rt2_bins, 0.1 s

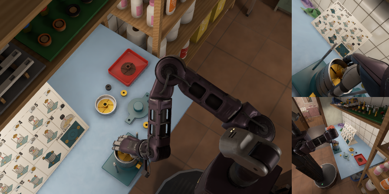R 388 67 111, 9 2 -100, 97 21 9, 81, tips 12 -5 105, 18 94 102, 3 92 105, -11 88 103, -24 89 84. Base. Camera 160 277 1305, 24 -33 -91, -81 -59 1

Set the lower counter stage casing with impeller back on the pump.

0 128 128 127 126 128 128 26 128 114 128 129 137 126 127 134 128 127 131 127 128 128 128 128 128 128
